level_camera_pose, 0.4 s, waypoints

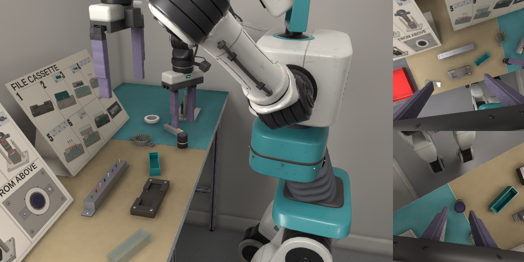R -35 446 975, 0 100 1, -74 1 -67, 53. L -158 235 713, 0 100 0, 35 0 94, 128. Base. Camera 1404, 1 44 90, 100 -2 0
R491611494500600501426501433053 L460559428500600500535500594128 B500500500

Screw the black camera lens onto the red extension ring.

R491624493500600500425500433053 L461559428
